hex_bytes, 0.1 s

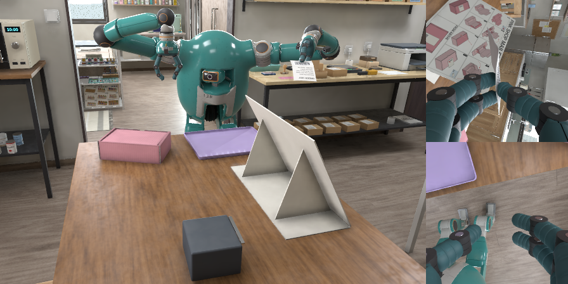R -185 288 1437, 1 100 0, -99 1 -12, 34, tips 0 -26 145, 12 25 147, -12 25 147. L 323 184 1230, -36 34 -87, -11 -94 -32, 0, tips 0 8 145, 12 -7 146, -12 -5 146. Base. Camera 545, 1 38 93, 100 -2 0

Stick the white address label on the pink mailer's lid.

800800800800800800BAB800800800800800800800800800800800800800800800FFE8008008008008008008008008008817427E6
